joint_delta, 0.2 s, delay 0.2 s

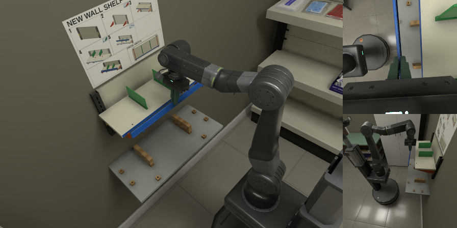R joints -11 14 68 14 96 -77, 487 73 1156, 0 25 -97, 100 0 0, 3. Torso joints 377. Base. Camera -109 535 1858, 56 -41 -72, -68 -72 -13

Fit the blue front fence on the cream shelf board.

R506578373505544497497 B500500500
